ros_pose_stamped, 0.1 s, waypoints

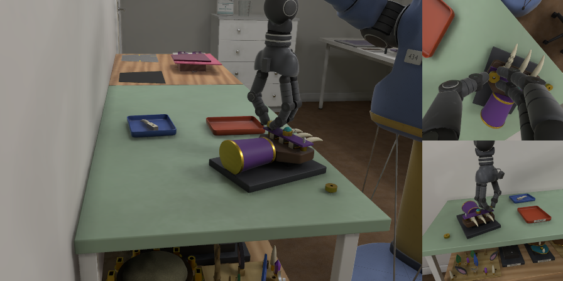R 719 -26 921, 0 0 -100, -30 95 0, 14, tips 0 -19 176, 15 18 177, -15 17 178. Camera 1366 749 1225, -49 -80 -34, -86 51 3
pose: {position: {x: 0.7191, y: -0.0261, z: 0.9212}, orientation: {x: 0.150, y: -0.989, z: 0.002, w: 0.001}}
gripper: {position: 0.0135}
thumb: {thumb_x: 0.0000, thumb_y: -0.0187, thumb_z: 0.1762}
index: {index_x: 0.0152, index_y: 0.0176, index_z: 0.1774}
middle: {middle_x: -0.0152, middle_y: 0.0170, middle_z: 0.1780}

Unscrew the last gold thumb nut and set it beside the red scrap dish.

pose: {position: {x: 0.7199, y: -0.0274, z: 0.9228}, orientation: {x: 0.272, y: -0.962, z: 0.002, w: 0.001}}
gripper: {position: 0.0008}
thumb: {thumb_x: 0.0000, thumb_y: -0.0099, thumb_z: 0.1732}
index: {index_x: 0.0152, index_y: 0.0114, index_z: 0.1752}
middle: {middle_x: -0.0152, middle_y: 0.0097, middle_z: 0.1753}
